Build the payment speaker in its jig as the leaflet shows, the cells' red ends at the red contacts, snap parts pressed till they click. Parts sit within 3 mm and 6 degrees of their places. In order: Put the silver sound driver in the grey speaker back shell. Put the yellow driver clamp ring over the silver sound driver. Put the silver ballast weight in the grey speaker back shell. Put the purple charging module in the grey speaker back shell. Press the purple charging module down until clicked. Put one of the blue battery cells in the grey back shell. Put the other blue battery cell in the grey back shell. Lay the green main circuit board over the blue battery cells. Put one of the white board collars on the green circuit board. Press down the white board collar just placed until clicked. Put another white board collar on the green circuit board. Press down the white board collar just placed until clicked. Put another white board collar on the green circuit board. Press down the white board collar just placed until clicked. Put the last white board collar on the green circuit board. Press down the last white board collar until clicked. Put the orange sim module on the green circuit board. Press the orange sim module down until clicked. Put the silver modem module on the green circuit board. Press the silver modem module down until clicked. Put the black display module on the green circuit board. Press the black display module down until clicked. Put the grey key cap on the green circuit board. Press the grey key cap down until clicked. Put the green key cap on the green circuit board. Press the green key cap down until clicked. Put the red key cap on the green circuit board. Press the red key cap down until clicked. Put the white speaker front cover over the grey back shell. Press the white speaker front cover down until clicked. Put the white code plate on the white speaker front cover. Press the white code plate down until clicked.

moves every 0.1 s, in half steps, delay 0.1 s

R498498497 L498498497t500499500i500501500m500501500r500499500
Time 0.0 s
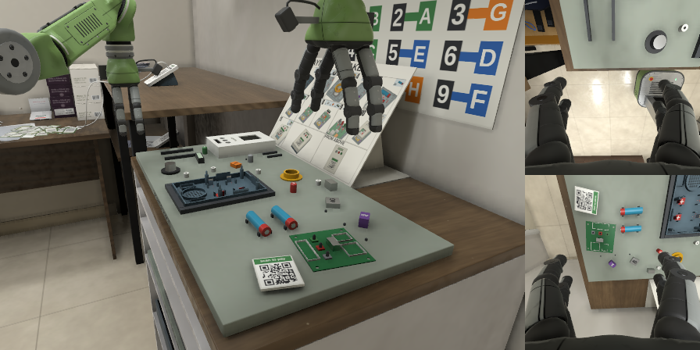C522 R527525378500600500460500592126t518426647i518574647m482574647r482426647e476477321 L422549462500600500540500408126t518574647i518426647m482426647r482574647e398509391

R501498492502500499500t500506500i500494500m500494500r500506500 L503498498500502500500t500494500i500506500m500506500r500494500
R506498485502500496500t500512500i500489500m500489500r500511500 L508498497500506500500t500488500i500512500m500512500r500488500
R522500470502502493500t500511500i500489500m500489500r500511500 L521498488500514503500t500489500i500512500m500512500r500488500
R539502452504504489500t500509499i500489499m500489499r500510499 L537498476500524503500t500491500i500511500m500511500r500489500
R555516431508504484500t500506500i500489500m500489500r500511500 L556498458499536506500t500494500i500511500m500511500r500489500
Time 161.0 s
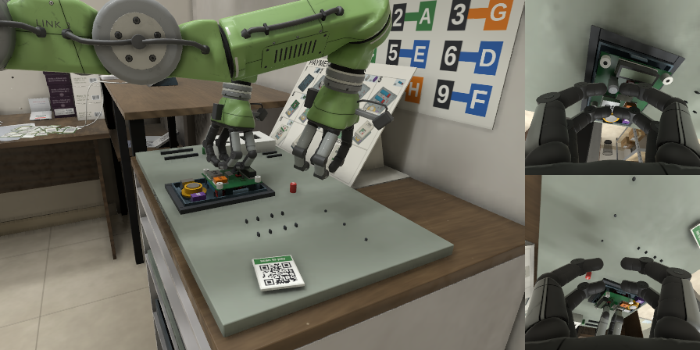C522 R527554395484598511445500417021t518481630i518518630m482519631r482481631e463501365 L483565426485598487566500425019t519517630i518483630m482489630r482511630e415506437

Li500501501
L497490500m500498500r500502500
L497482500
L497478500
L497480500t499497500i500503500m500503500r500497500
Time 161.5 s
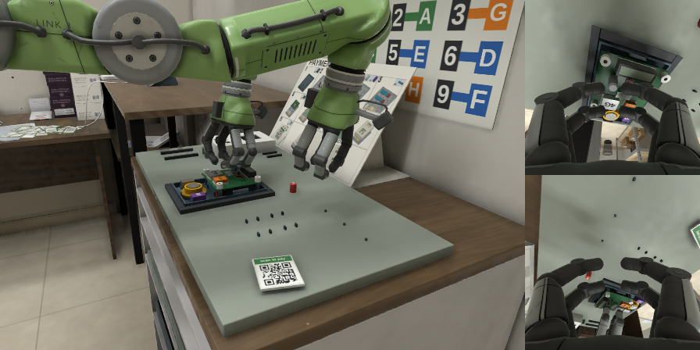C522 R527554395484598511445500417021t518481630i518518630m482519631r482481631e463501365 L483563426485598487566500425019t519517631i518483631m482483630r482517631e415505437

L498486501t499495500i500505500m500505500r500495500
L498492501i500505500r500495500
Lt500496500i500505500m500505500r500495500
L497500500t500497500i500505500m500505500r500495500
Lt500497500i500505500m500505500r500495500
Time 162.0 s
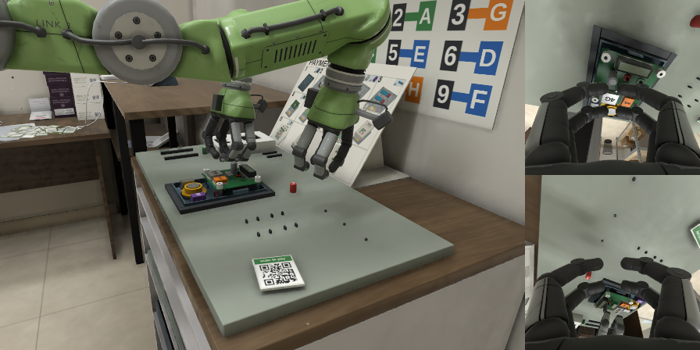C522 R527554395484598511445500417021t518481630i518518630m482519631r482481631e463501365 L484561426485598487566500425009t518512631i518488631m482488631r482512631e415504437

L496500498t500497500i500505500m500505500r500495500
L494500499t500496500i500505500m500505500r500495500
Lt500496500i500504500
Lt500496500
Lt500498498i500504497m500505497r500495497
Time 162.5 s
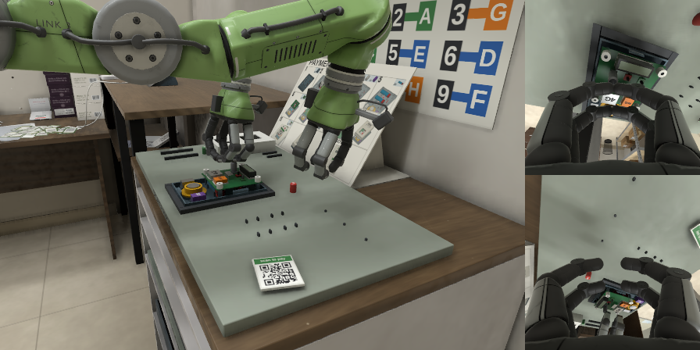C522 R527554395484598511445500417021t518481630i518518630m482519631r482481631e463501365 L483561426485598487566500425000t518507631i518494632m482493632r482506632e415504437

L497502500t500498498i500505497
L497504500m500505497r500494497
L497506500
L496508501
L493514501t500497499i500506498m500506497r500494497
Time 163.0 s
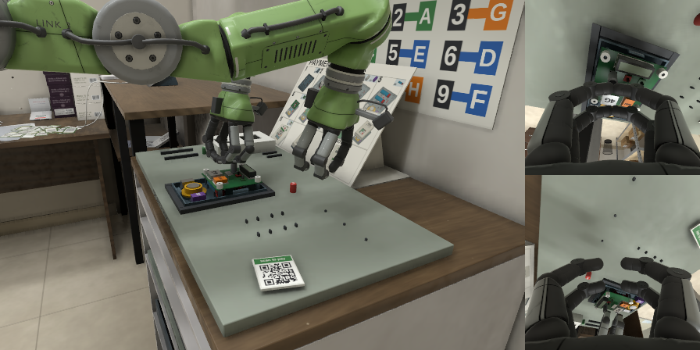C522 R527554395484598511445500417021t518481630i518518630m482519631r482481631e463501365 L483562426485598487566500425000t518507630i518495630m482494631r482506631e415504437

L493520501t500495497i500509495m500510494r500490494
L493522501t500493497i500511494m500512493r500488493
L491524502
hold
hold
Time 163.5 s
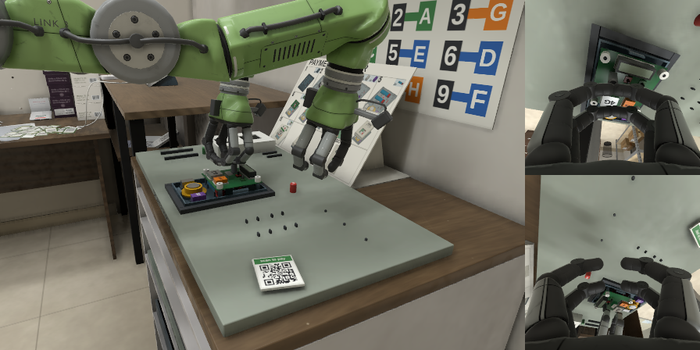C522 R526554395484598511445500417021t518481630i518518630m482519631r482481631e464501365 L483563426487598487566499425000t518506628i518495628m482494631r482505631e414506437

L494512502
L496502501t500494498
L497494502
L497486505
L491478517500502500500t500498498i500505497m500506495r500494495
L482476532500504500500t500506500i500494500m500495499r500505498
